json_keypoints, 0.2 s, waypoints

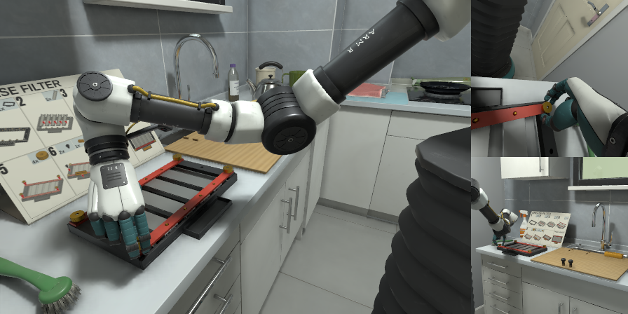R 478 -343 46, 1 0 -100, -3 100 0, 28, tips 15 26 124, 24 68 126, 6 68 125, -10 40 66, -22 39 59. Base. Camera 457 43 359, -35 -83 -43, -92 40 -2
{"arm": {"points": [476.9, -342.5, 165.9, 478.4, -366.4, 45.9, 477.0, -318.7, 45.9], "thumb": [14.6, 25.6, 124.4], "index": [23.7, 68.4, 125.9], "middle": [6.4, 68.1, 125.4], "ring": [-9.8, 40.4, 65.7], "little": [-21.5, 39.3, 59.4]}, "base": [0.0, 0.0, 0.000]}

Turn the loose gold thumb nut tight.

{"arm": {"points": [477.6, -342.2, 165.9, 478.1, -360.6, 45.9, 478.3, -323.7, 45.9], "thumb": [14.6, 30.6, 124.4], "index": [23.7, 61.4, 125.9], "middle": [6.3, 63.1, 125.4], "ring": [-9.9, 40.0, 66.1], "little": [-20.8, 38.8, 59.4]}}
